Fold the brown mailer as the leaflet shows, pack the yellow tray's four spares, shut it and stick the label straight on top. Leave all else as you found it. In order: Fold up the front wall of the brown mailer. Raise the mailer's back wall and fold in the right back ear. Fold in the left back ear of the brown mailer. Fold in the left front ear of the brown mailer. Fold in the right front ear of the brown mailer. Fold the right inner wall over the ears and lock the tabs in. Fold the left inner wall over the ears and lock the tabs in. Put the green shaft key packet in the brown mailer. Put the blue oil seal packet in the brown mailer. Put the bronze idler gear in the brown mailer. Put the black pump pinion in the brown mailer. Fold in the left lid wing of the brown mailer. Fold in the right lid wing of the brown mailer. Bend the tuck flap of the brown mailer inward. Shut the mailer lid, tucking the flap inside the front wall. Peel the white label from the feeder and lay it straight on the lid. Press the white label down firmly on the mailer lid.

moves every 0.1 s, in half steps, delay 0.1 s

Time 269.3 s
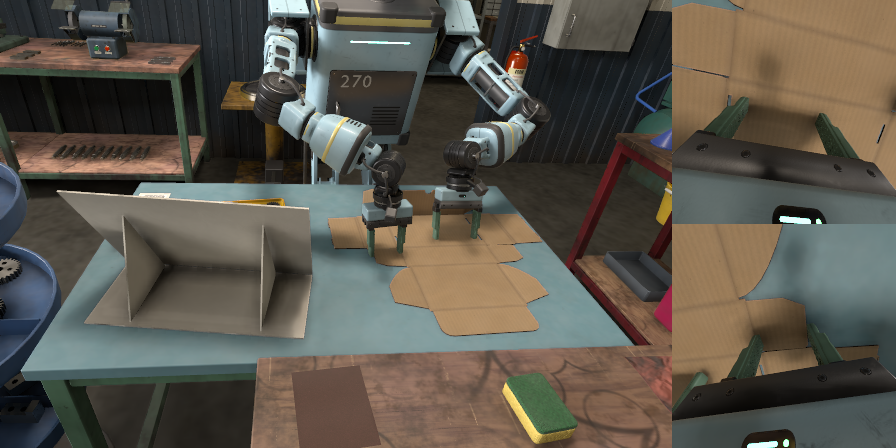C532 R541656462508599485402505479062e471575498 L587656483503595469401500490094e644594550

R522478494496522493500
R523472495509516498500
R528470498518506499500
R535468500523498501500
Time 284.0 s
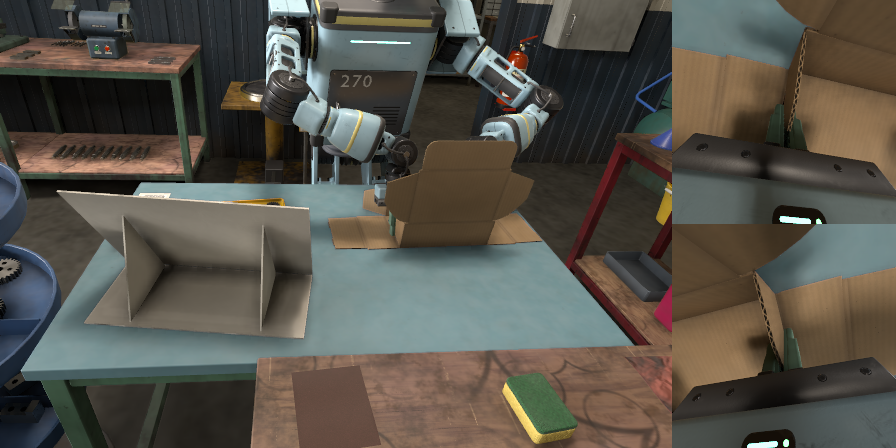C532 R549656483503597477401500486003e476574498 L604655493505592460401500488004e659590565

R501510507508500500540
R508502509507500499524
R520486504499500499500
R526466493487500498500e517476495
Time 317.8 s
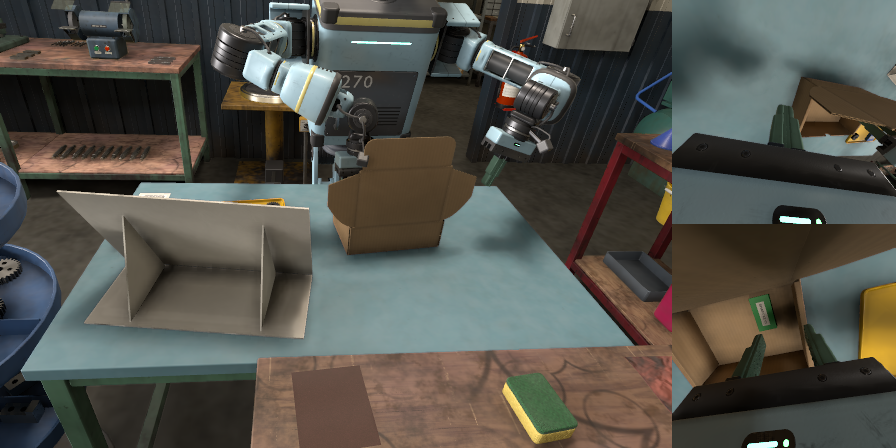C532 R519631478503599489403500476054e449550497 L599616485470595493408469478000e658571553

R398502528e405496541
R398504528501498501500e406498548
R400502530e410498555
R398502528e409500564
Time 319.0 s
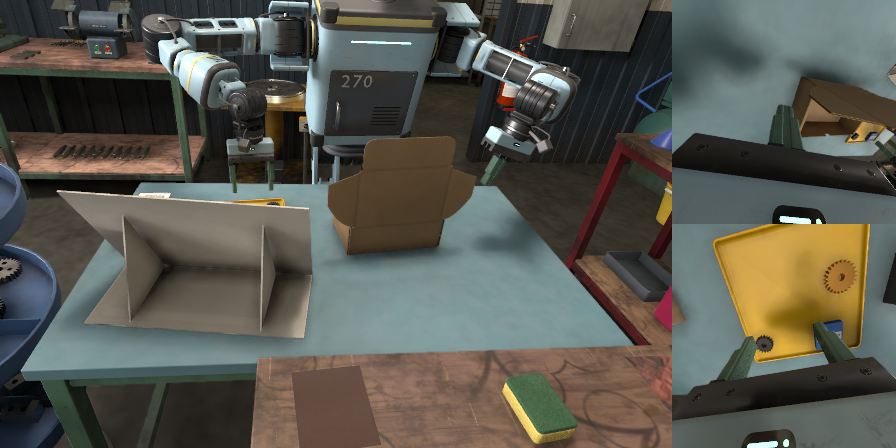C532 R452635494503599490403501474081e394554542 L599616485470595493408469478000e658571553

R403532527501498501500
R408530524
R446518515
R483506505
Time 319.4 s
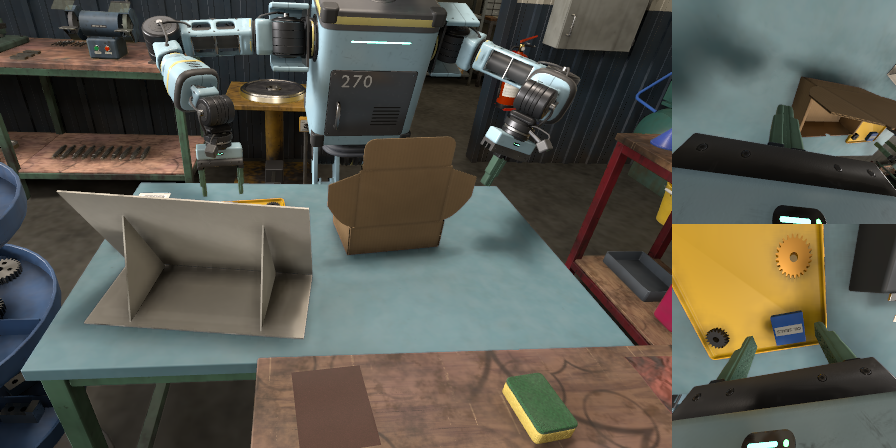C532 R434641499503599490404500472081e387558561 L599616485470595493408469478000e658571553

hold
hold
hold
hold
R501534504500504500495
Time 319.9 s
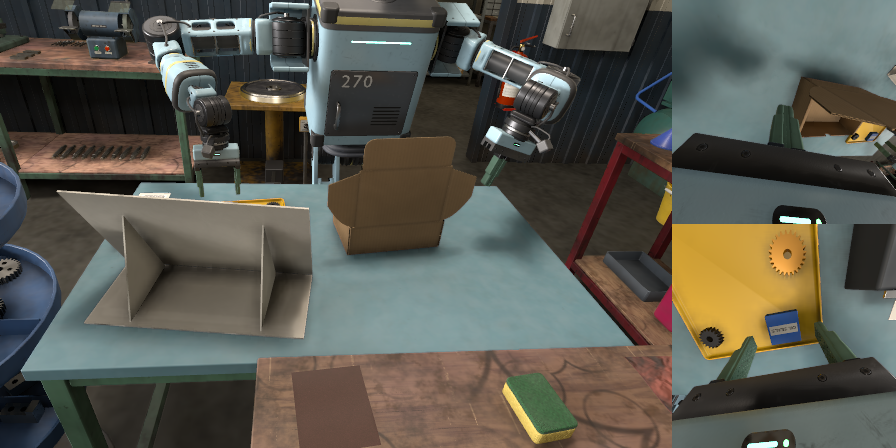C532 R432642500503599490404500473081e387558563 L599616485470595493408469478000e658571553

R504566507500508500500
R503566506
R501546501
R500526503
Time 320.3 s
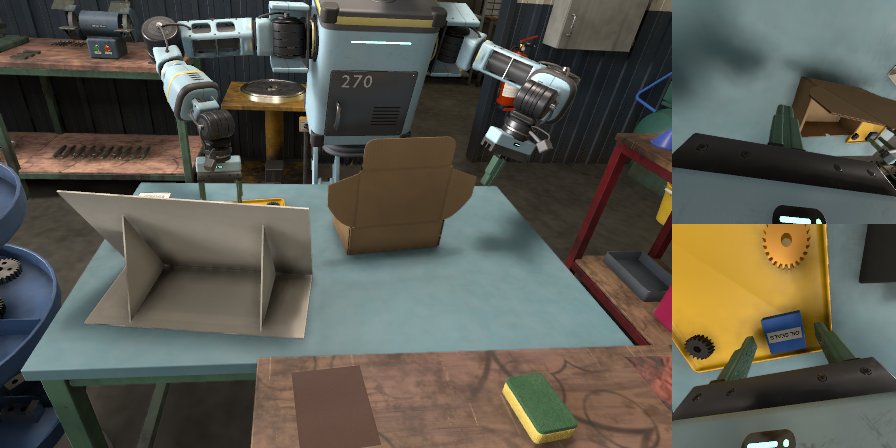C532 R432652501502599490403500476081e388558558 L599616485470595493408469478000e658571553

R500508503500502500495
hold
R500498500500500500495
R500500500
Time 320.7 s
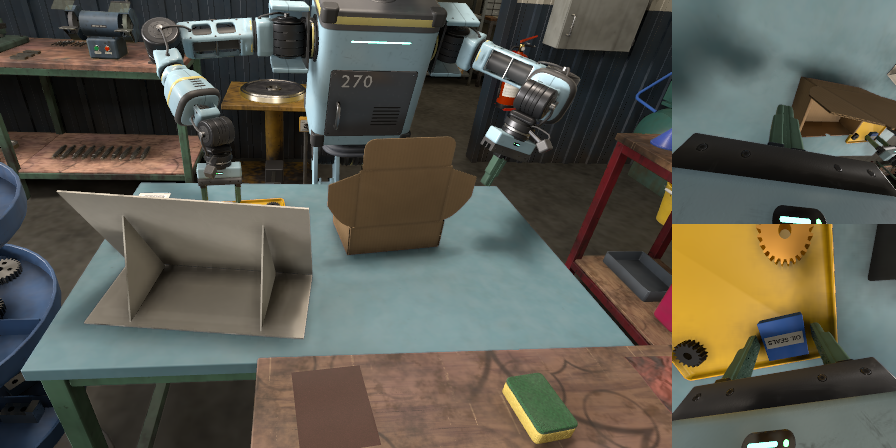C532 R432655501502599490403500477072e389559556 L599616485470595493408469478000e658571553

R500500500500500500495
hold
R500500500500500500495
hold
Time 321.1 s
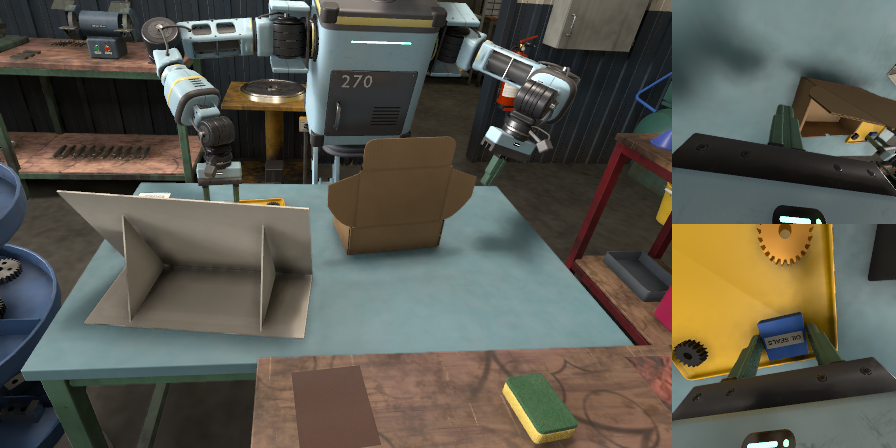C532 R432655501502599490403500477062e389559556 L599616485470595493408469478000e658571553

R500500500500500500495
hold
R500500500500500500495
hold
R500496500
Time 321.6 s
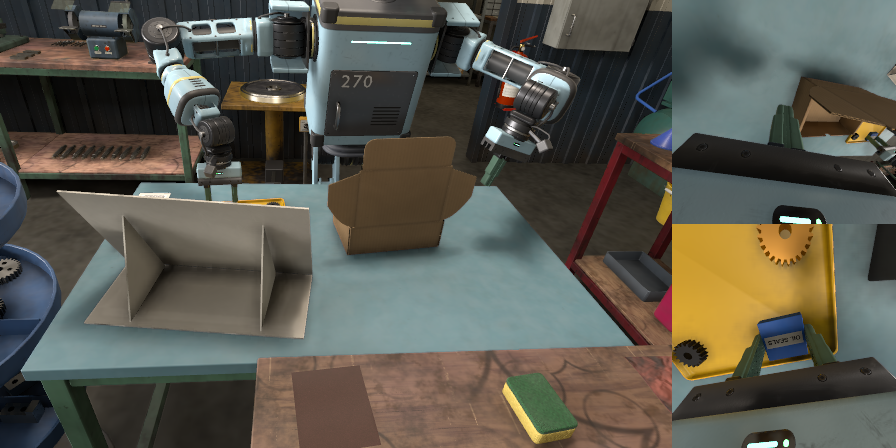C532 R432655501502599490403500477054e389559556 L599616485470595493408469478000e658571553

R500478500500500500505
R499456499
R500446500
R500450500
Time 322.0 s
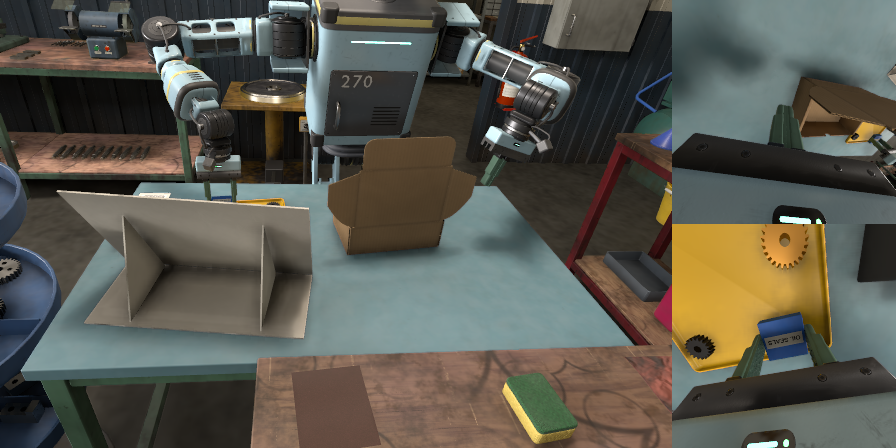C532 R432650501502599490403500477054e388558559 L599616485470595493408469478000e658571553

R500468500
hold
hold
hold
R543488491
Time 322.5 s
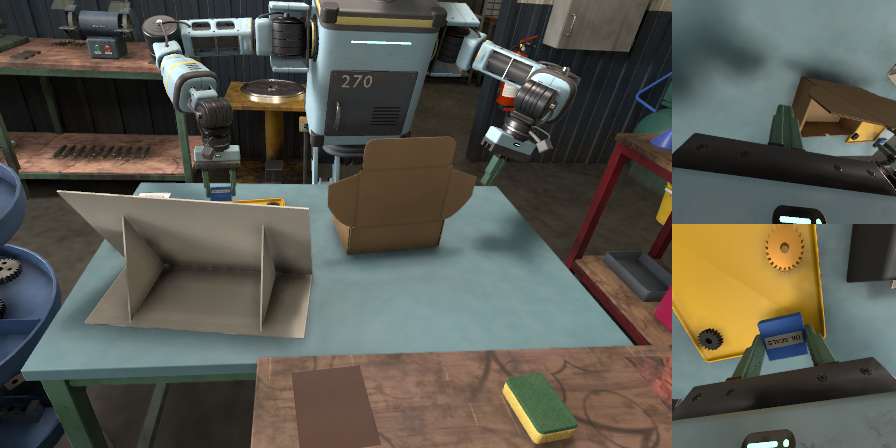C532 R432643501502599490403500477054e387558562 L599616485470595493408469478000e658571553

R587476483
R604472478
R603472479
R601472480499500499500
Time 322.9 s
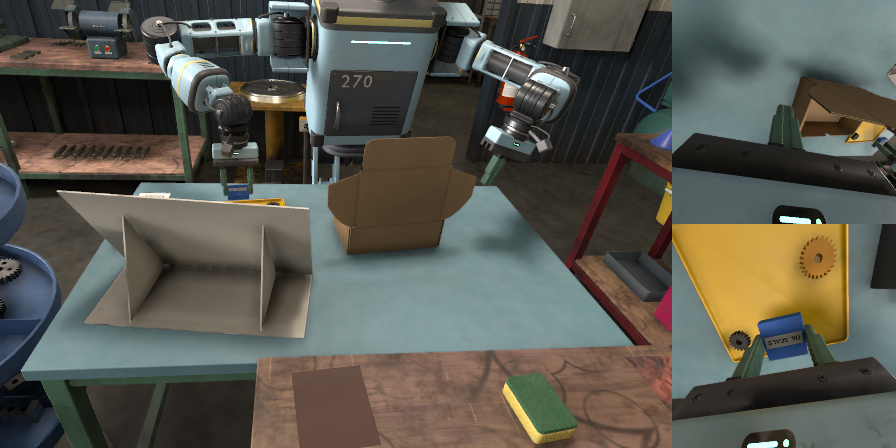C532 R444640499502600490403500477054e390557550 L598616485470595493408469478000e658571553

R600474479
R601474480e557486405
R603474479e564482407
R603478479e570484411
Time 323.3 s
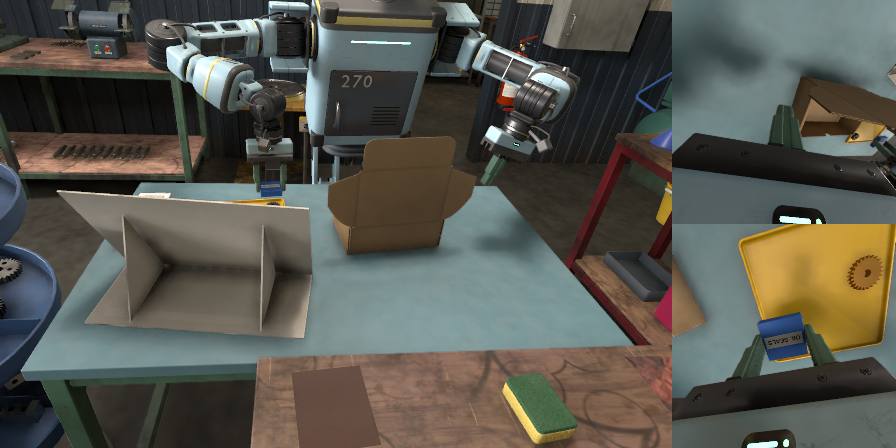C532 R469633494502599490403500477054e401555530 L598616485470595493408469478000e658571553

R603486479
R603494479
R604498478
R604500478e595500438
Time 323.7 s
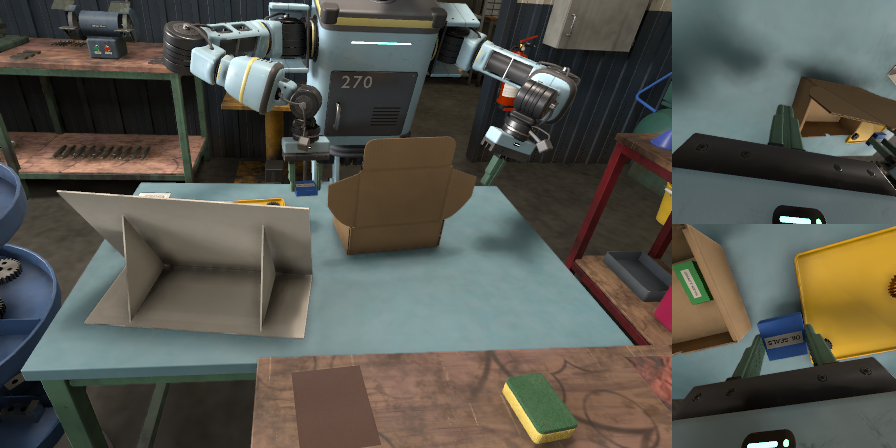C532 R492630490502599490403499477054e419553512 L599616485470595493408469478000e658572553

R604500478e597500446
R606498479e597502455
R606500479e598506462
R603502479e598508470
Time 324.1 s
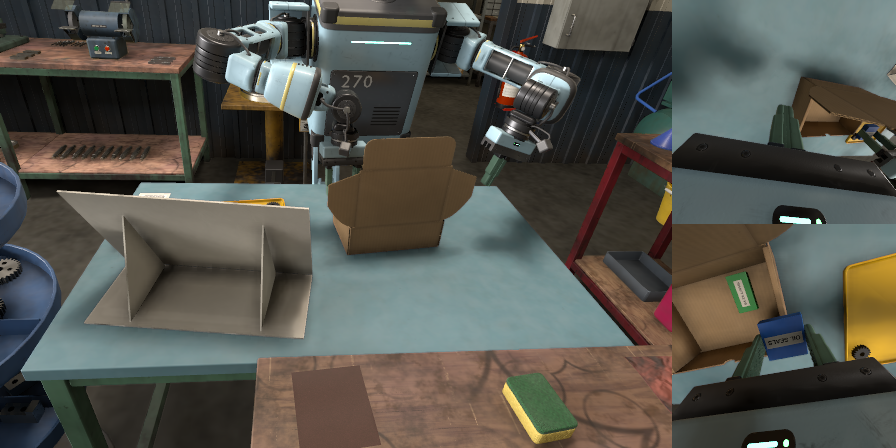C532 R516630486502599490403499477054e441553500 L599616485470595493408469478000e658571553

R604500478e599508477
R604500478e601510483
R603504479e600514490
R594524482e593524498
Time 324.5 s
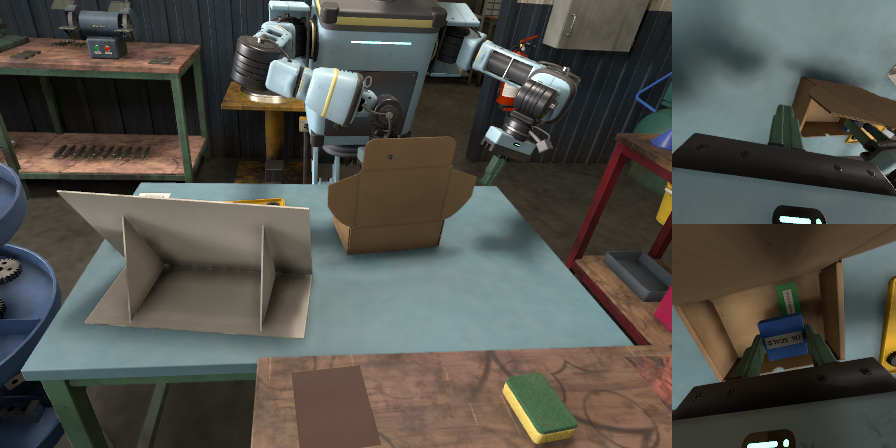C532 R539630482502599490403499477054e463555495 L599616485470595493408469478000e658571553

R577550486e580536505
R544580492e553550508
R514598495501500499500e528558510
R499594499e514554509
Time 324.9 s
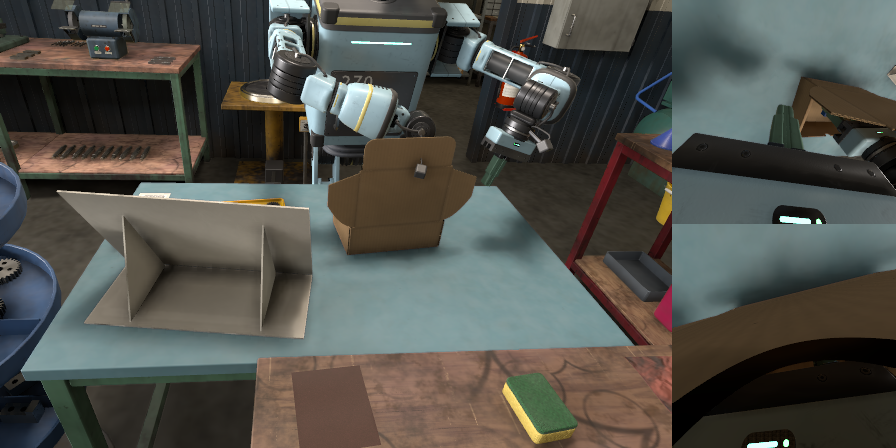C532 R555640480502599490403499477054e481563496 L599616485470595493408469478000e658572553

R497576500499500499515
R499542501
R500512500
hold
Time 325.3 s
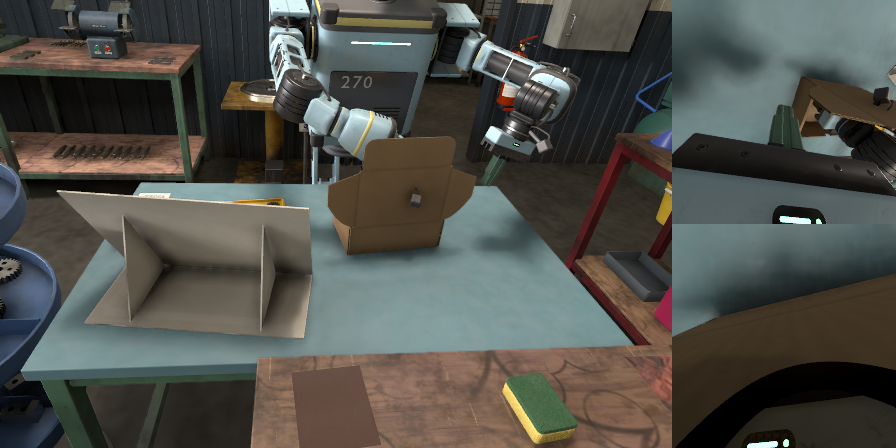C532 R555656479503599490403500477068e483572498 L599616485470595493408469478000e658572553

hold
hold
hold
R500460500
R497416500
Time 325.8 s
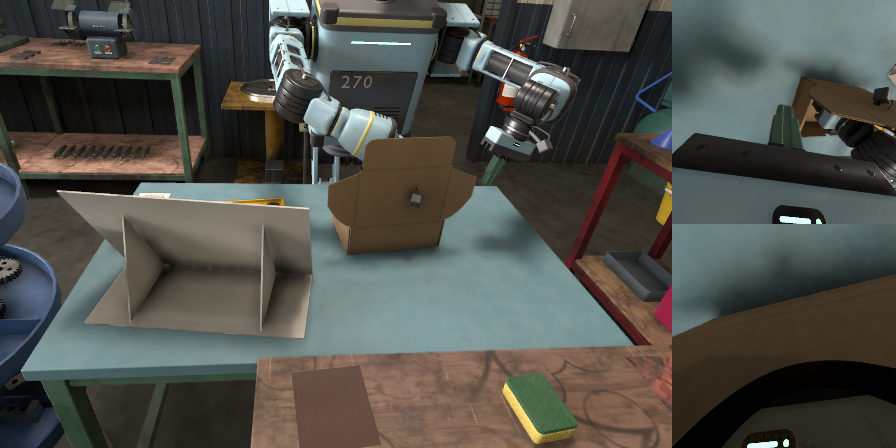C532 R555655479502599490403500477069e483572498 L599616485470595493408469478000e658572553

R492396497e476436489
R480406499500502500500e471438492
R450428499500512500500
R421458499501522501500
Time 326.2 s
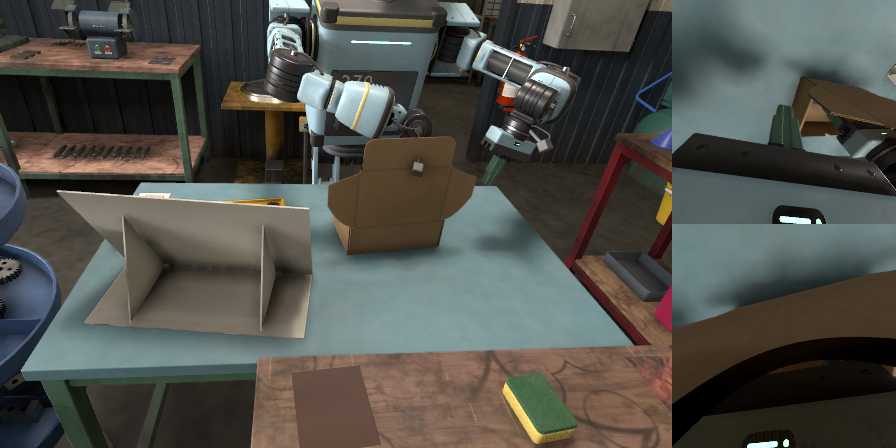C532 R552634479503599489402501478069e478561496 L599616485470595493408469478000e658571553

R401482498501526501500
R398496498500524500500e409486507
R397502500500524500500e409488513
R398502498500526500500e410492517
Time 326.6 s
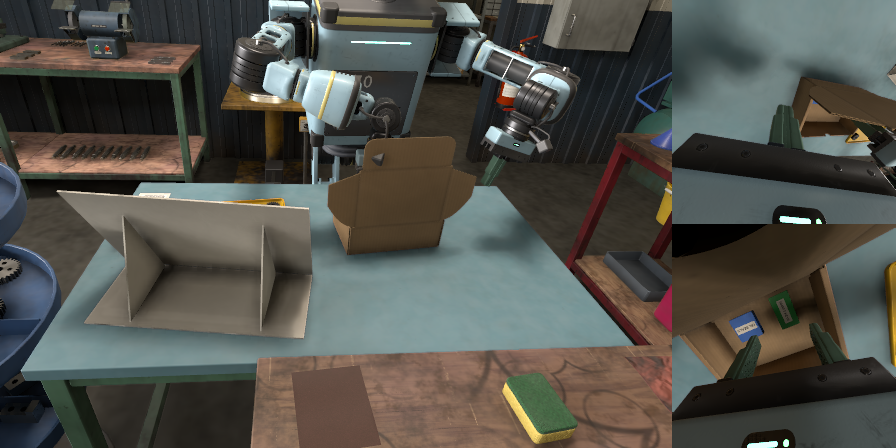C532 R531631478501599489400500497069e459556496 L598616485470595493408469478000e658571553

R398504498501526501500e413496523
R397504500501524501500e414496530
R398500498499524501500e416494536
R398504498499524501500e419498539
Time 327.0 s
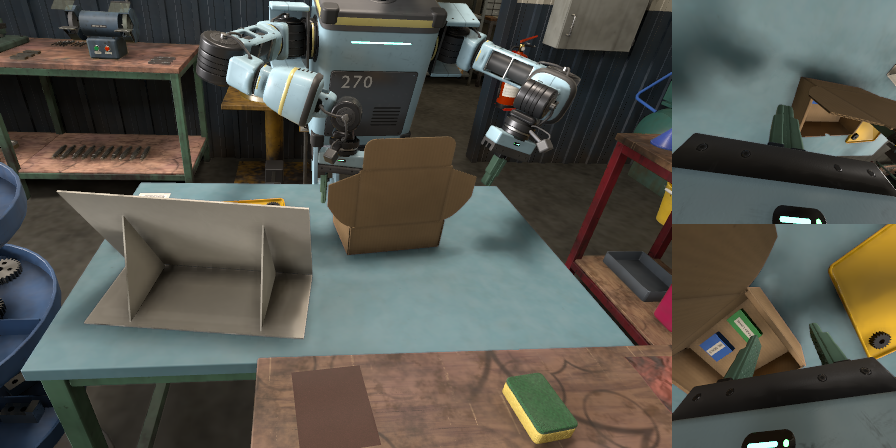C532 R508631477499599490401500516069e439555500 L599616485470595493408469478000e658571553

R398504498501524501500e419498545
R398502501501526501500e424500548
R400500500500526500500e428498552
R400504500500524500508e434500555
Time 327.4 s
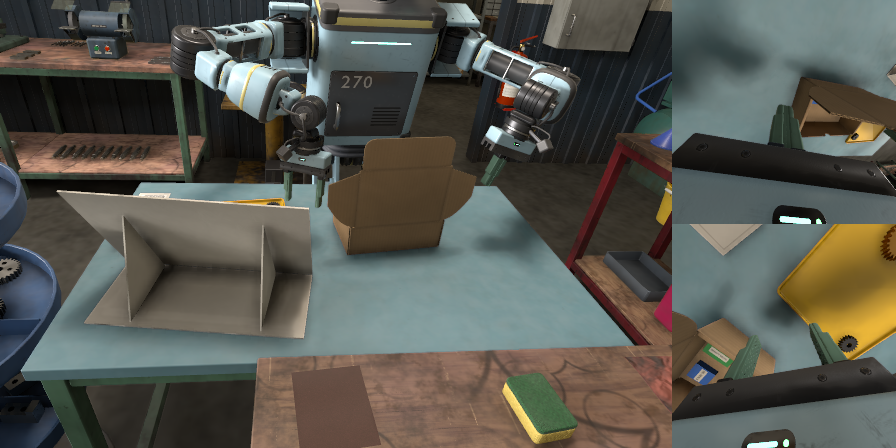C532 R486632477496599490406500535069e422554510 L599616485470595493408469478000e658571553

R398506498500524500500e439500558
R398510498501524501500
R400516500501524501500
R400522500500526500500
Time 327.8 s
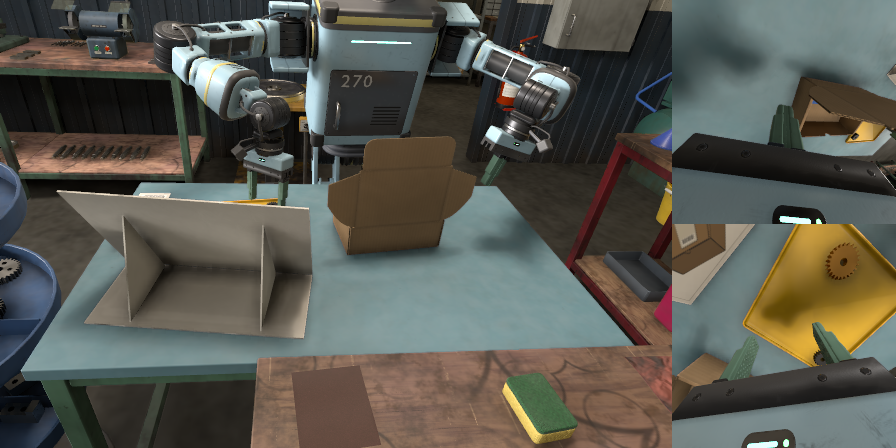C532 R464634476495599491414500551077e408554522 L599616485470595493408469478000e658571553

R402526500500526500500
R402526500499524501500
R402526500500524503500
R409524499500522500500
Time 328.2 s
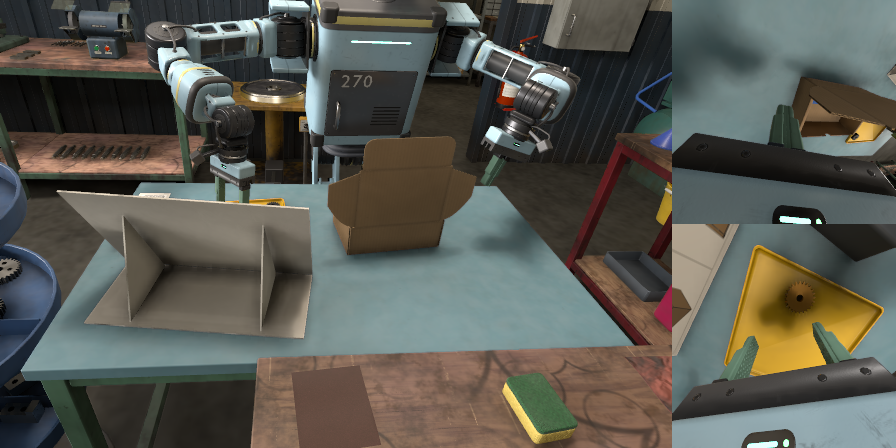C532 R442639475493599492425500566077e399557533 L599616485470595493408469478000e658571553

R443516498500514500500
R480506499
hold
hold
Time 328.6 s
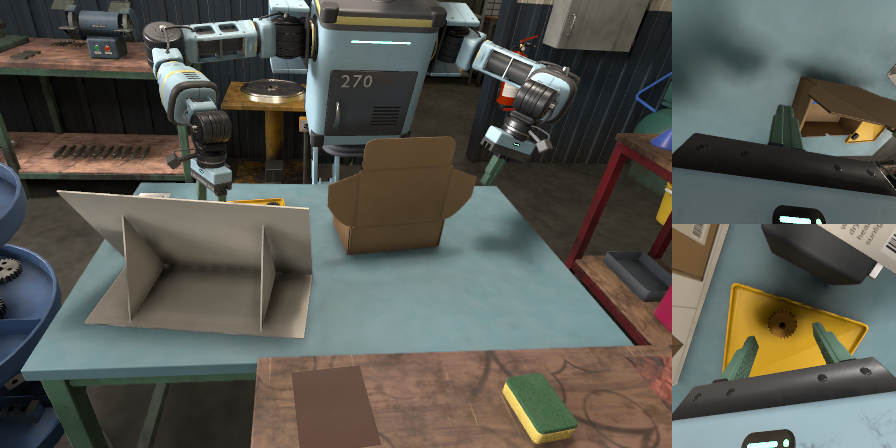C532 R432642475493599493431500573077e396558538 L599616485470595493408469478000e658571553

hold
hold
R501534499500500500489e508502485
R504566496e515510472
R503566494
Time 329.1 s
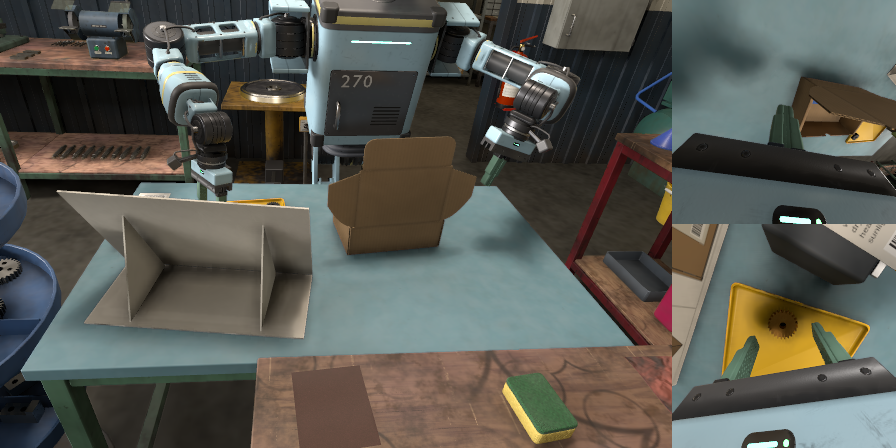C532 R432645475492599493431500573067e396558537 L599616485470595493408469478000e658571553

R501546499
R499526501
hold
hold
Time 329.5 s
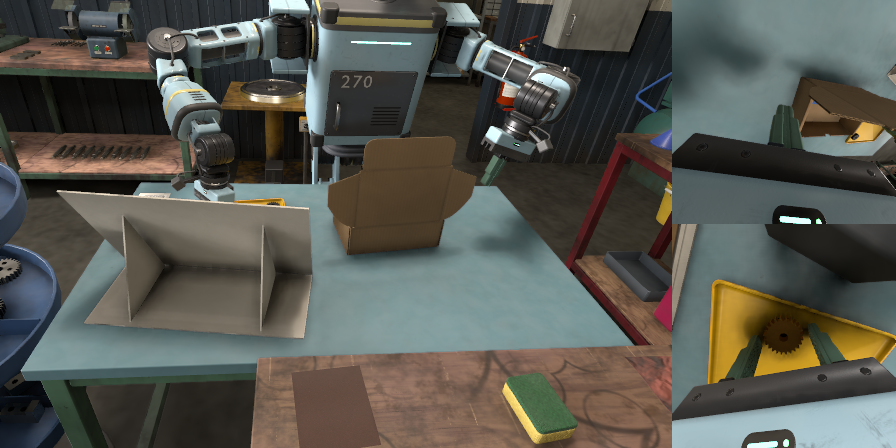C532 R432655474492599493431500573066e399561533 L599616485470595493408469478000e658571553

R501500499500500500460
R500500500500500500460
R500500500500500500460
R500498500500500500490
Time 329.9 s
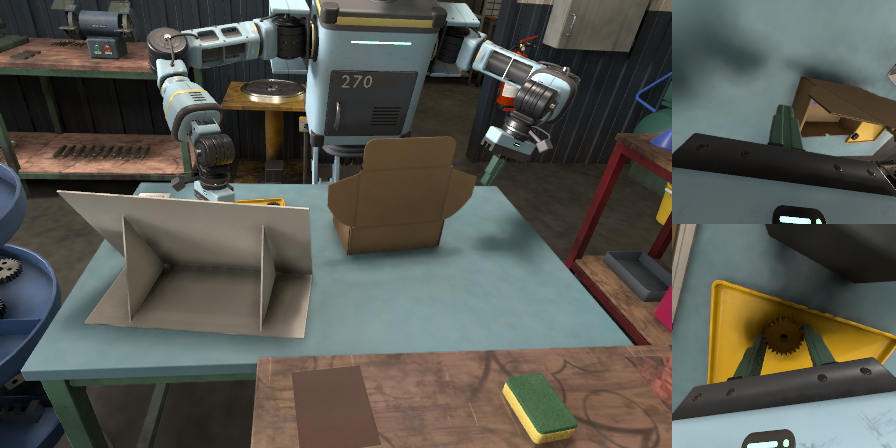C532 R432656474492599493431500573050e399561533 L599616485470595493408469478000e658571553

R500496500500500500490
R500476500500500500490
R500454500
R500444500
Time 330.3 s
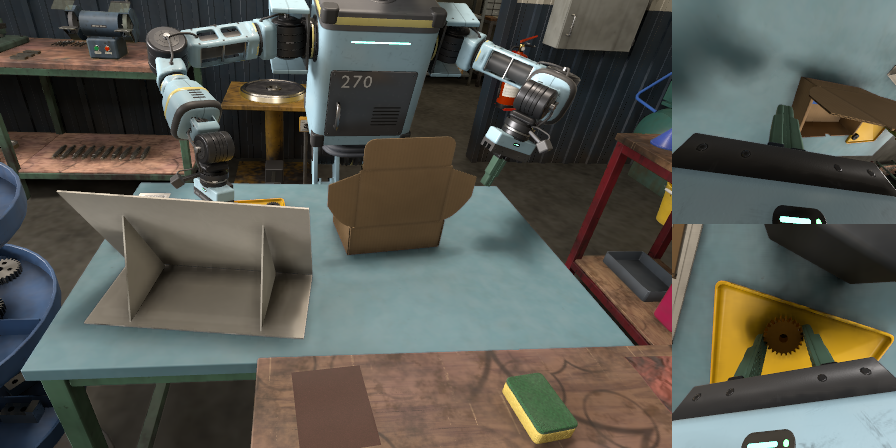C532 R432652474492599493431500573050e399560534 L599616485470595493408469478000e658571553

R500448500
R500468500
R500488500
hold
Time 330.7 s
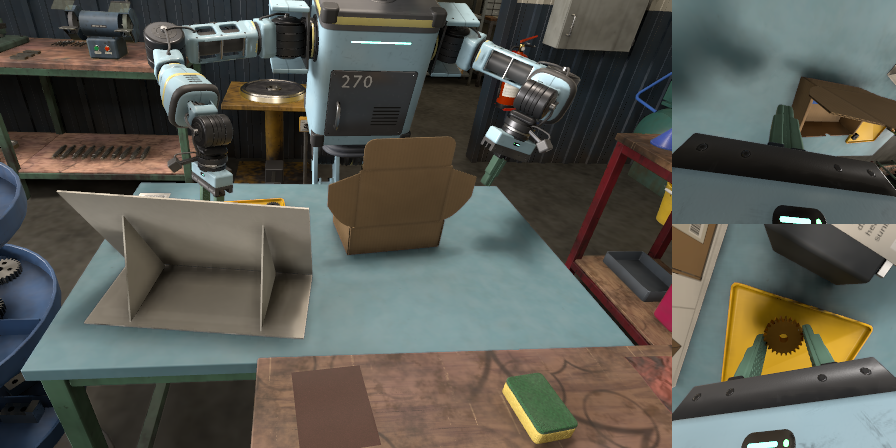C532 R432644474492599493431500573050e396558537 L599616485470595493408469478000e658571553

hold
R542486505500490500500
R584474512500478500500e515490472
R601470513500474500500e520490465
R600470514500474500500e524492461
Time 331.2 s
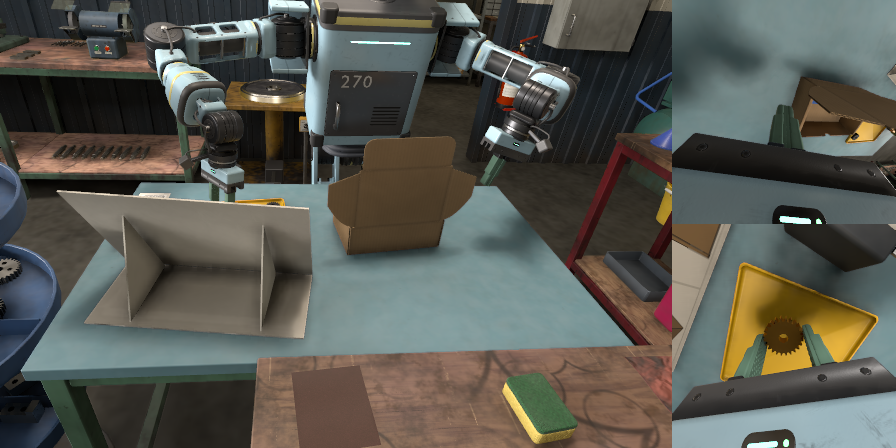C532 R441641476493599492426500567050e398557534 L598616485470595493408469478000e658571553

R598472516500474500500e530490456
R600472514500474500500e535490452
R600470514500476500500e542492448
R600474514500474500500e546490447
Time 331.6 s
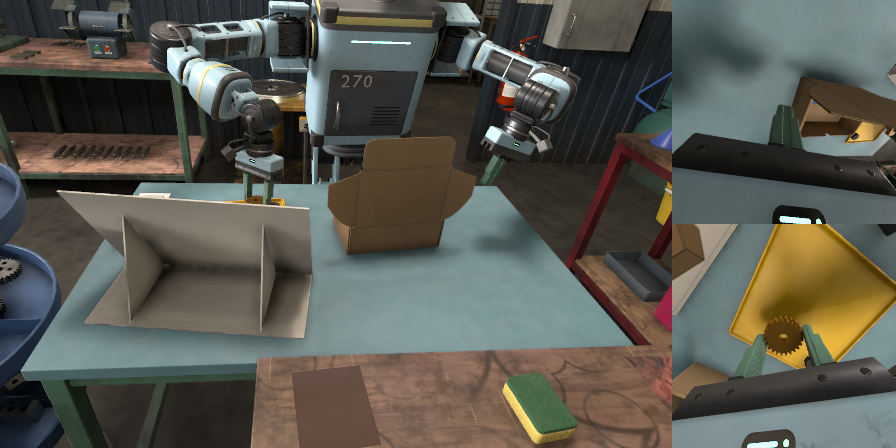C532 R463635479494599491414500551050e405555525 L598616485470595493408469478000e658571553

R603478514500474497500e553490446
R603484514500474497500e560492445
R601492516500474500500e568498444
R601498516500474500500e575502445
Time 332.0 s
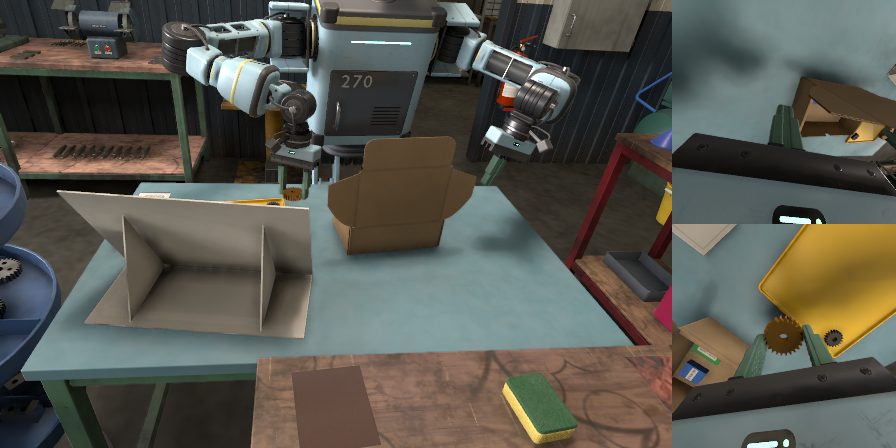C532 R485630483497599490406500533050e417553513 L599616485470595493408469478000e658571553

R603498514500474500500e580502448
R604498513500476500500e587502453
R604500516501476499500e588504460
R604498516500474497500e591504466
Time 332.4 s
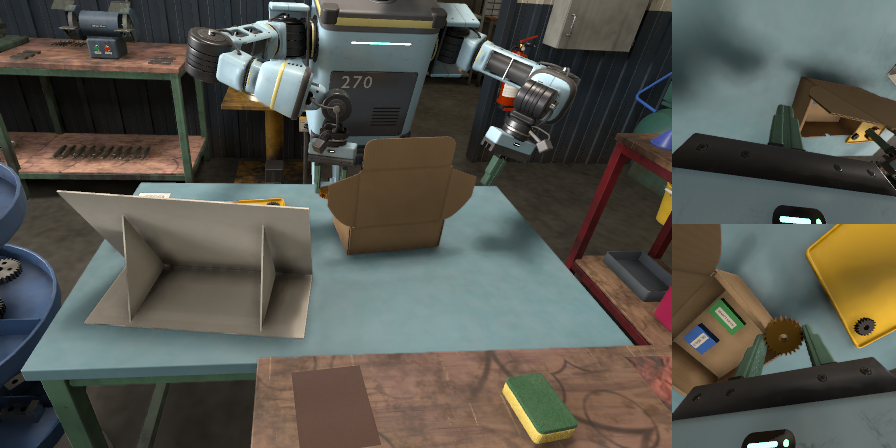C532 R508630487498599490401499515050e435554502 L599616485470595493408469478000e658572553

R604500516499474499500e590506471
R603500514500474500500e594506476
R603498514500474500500e596504483
R601504516500474500500e593510489
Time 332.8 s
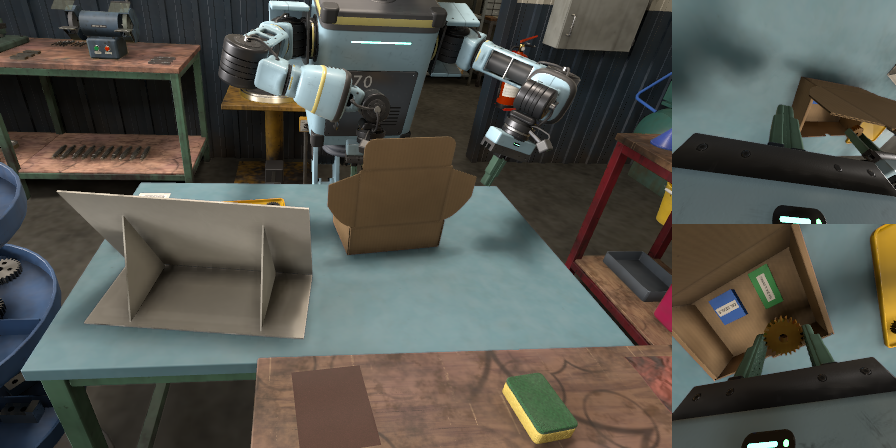C532 R530630491500599490400500495050e456555496 L599616485470595493408469478000e658571553

R589526514499478499500e584522497
R570556512501482499500e569538502
R541578506e545548505
R513594502e525556507
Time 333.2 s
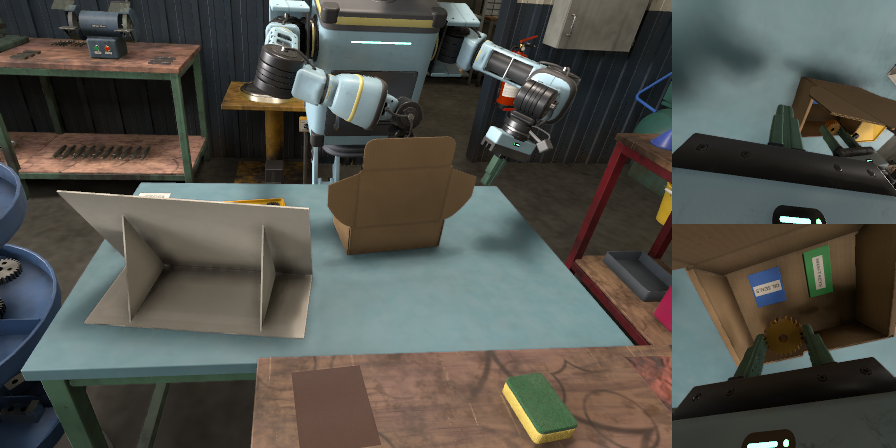C532 R550636495502599490402500478050e474560495 L599616485470595493408469478000e658571553

R499588501e511552509
R497570500499500499515e507540507
R499540501
hold
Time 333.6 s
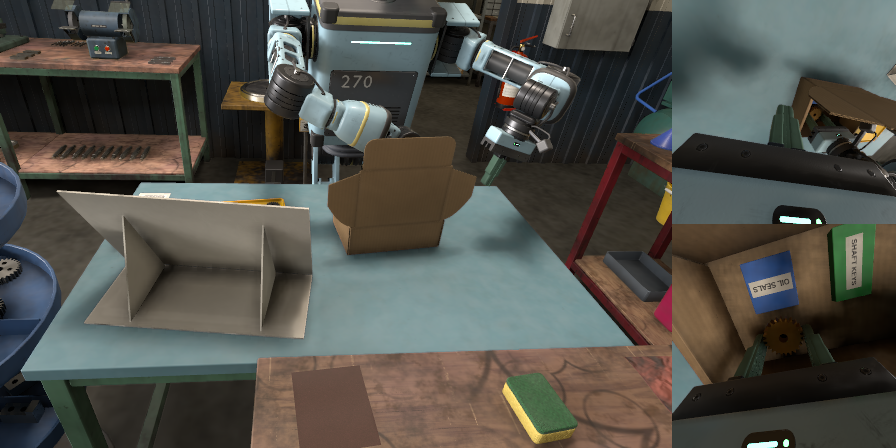C532 R552654495503599490403500477056e478570497 L598616485470595493408469478000e658571553

hold
hold
hold
R499458499
R499414499
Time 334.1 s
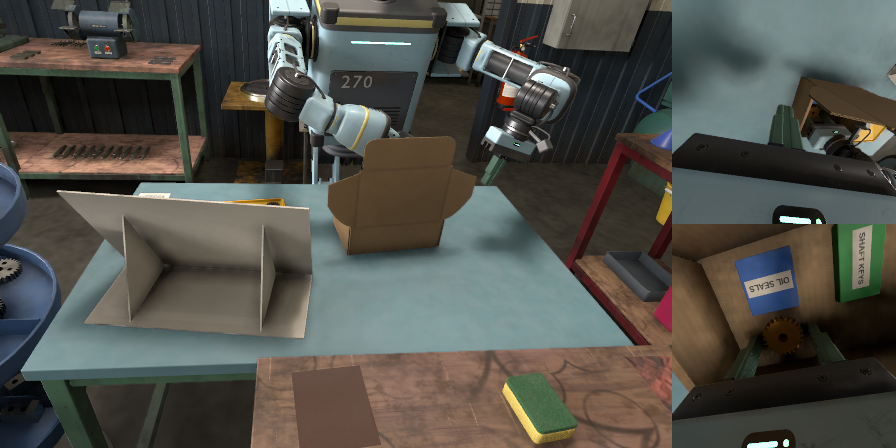C532 R551656495503599490403500477065e479571497 L599616485470595493408469478000e658571553

R494396500e481436491
R481406503500502500500e475440493
R459430505500512500500e455454495
R433460510501526501500e438472500
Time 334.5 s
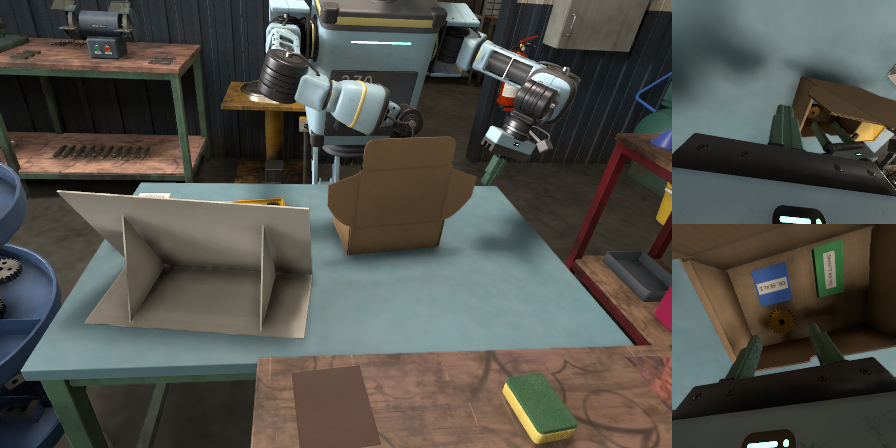C532 R550636495503599489403500478065e474560495 L599616485470595493408469478000e658571553

R412484513500532500500e422486504
R403496516500534500500e412492510
R400506518501536501500e410500514
R400500515500536500500e408496521
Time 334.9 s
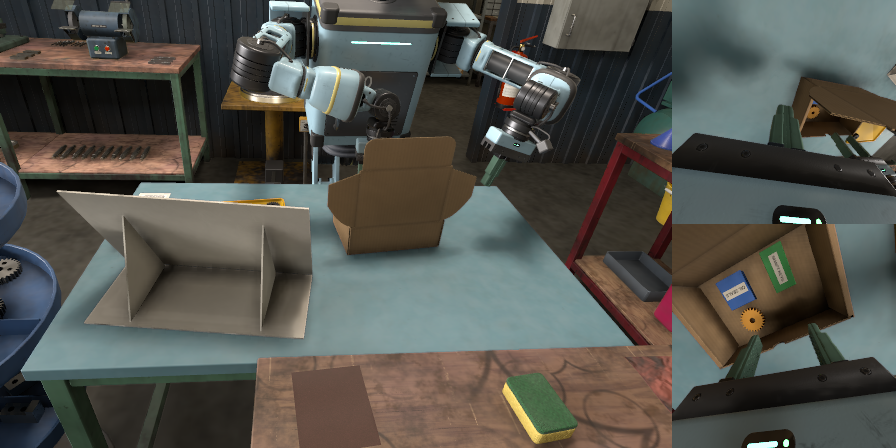C532 R532631498500599490400500499065e457556496 L599617485470595493408469478000e658572553

R399504517500534500500e407500528
R399502517500534500500e408498536
R399504517501534501500e409498543
R397506518501534501500e409502551
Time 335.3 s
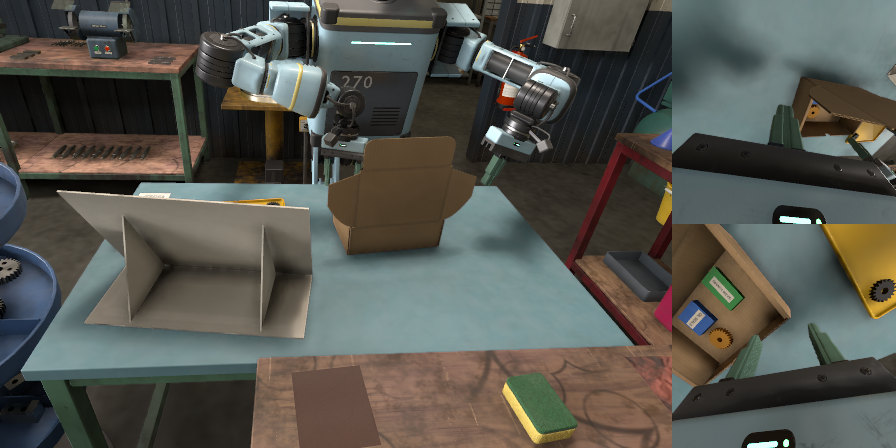C532 R510632501498599490403501526065e437555501 L599616485470595493408469478000e658571553

R400510515499534501500e411504557
R402516517500536500500e415508564
R403524516501536501500e419508569
R404530517501534501500
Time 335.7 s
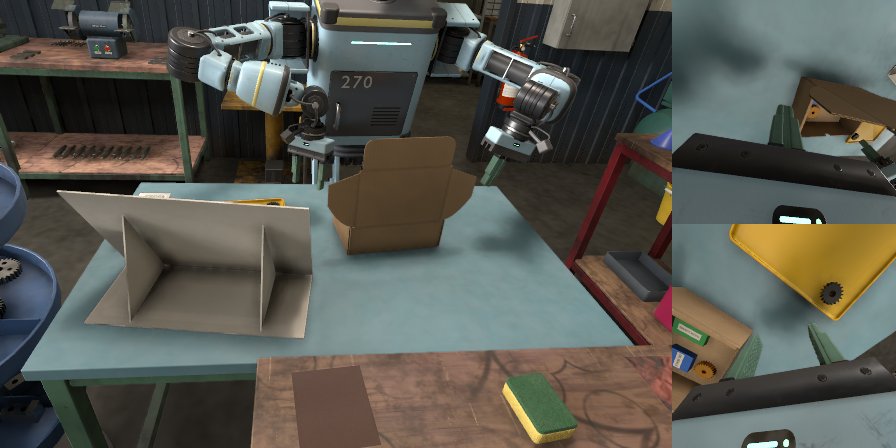C532 R487634504495599491414501551065e416556514 L599617485470595493408469478000e658572553

R407534517500534500500
R412534516500532500500
R446520509499520501500
R481506503
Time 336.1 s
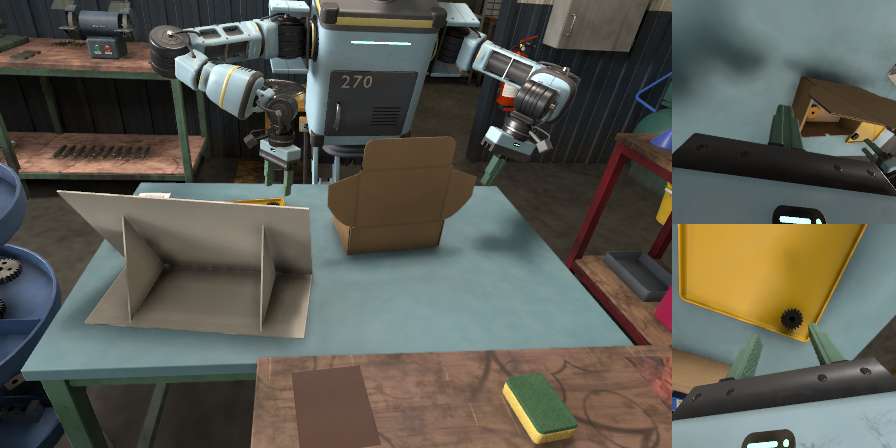C532 R467641507493600493429500571065e401559530 L599616485470595493408469478000e658571553

R500500497501500501500
hold
R501500499
R501506501500500500483
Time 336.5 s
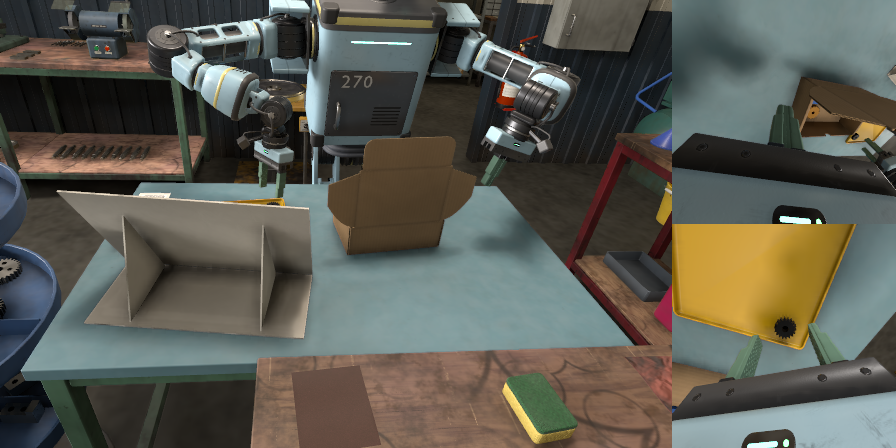C532 R465642507492599493431500573065e400559532 L599616485470595493408469478000e658571553

R501534501
R503562500
R503564500e516520479
R503548500e512512484
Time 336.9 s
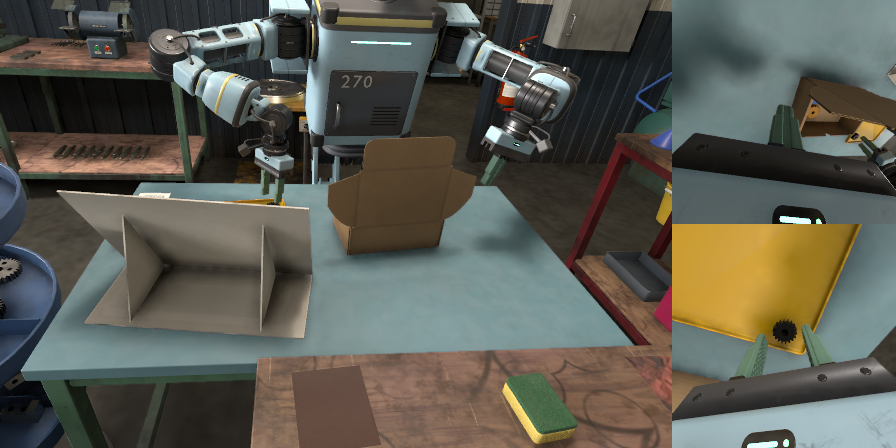C532 R465649507492599493431499573048e401562530 L599616485470595493408469478000e658571553

R501524499
hold
hold
R500498500499500499460
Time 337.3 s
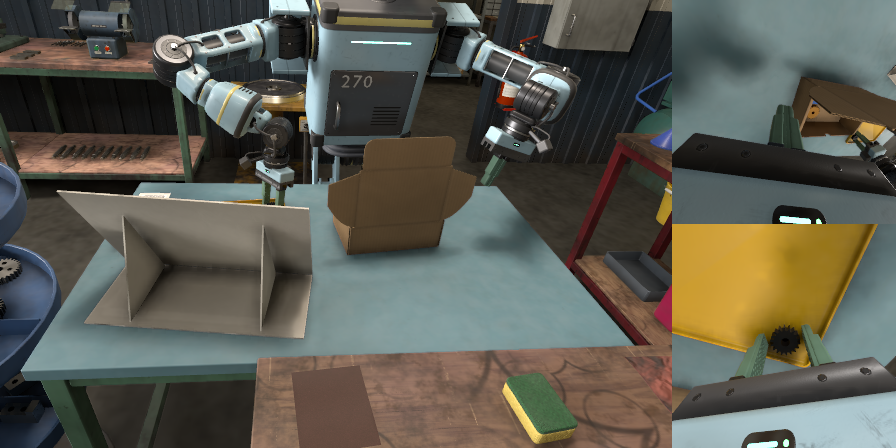C532 R465656507492599493431500573048e403564528 L599616485470595493408469478000e658571553

R500500500500500500460
R500500500500500500460
R500500500500500500490
R500496500500500500490
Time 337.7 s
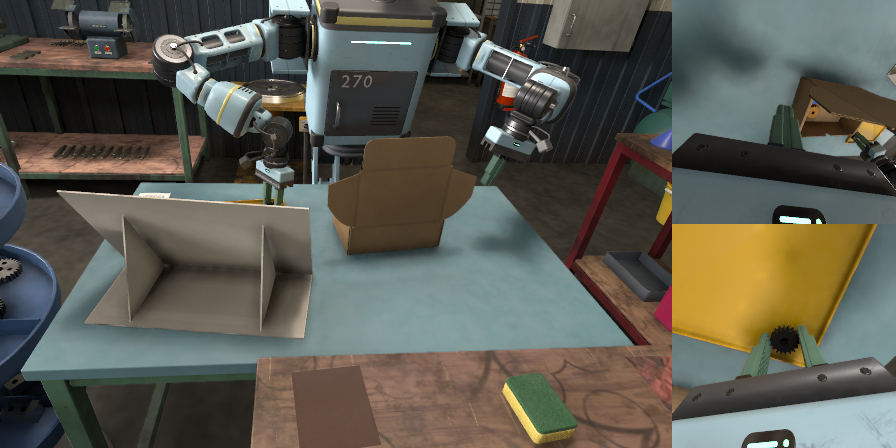C532 R465655507492599493431500573038e403564528 L599616485470595493408469478000e658571553

R500478500500500500490
R500456500
R500446500
R500450500
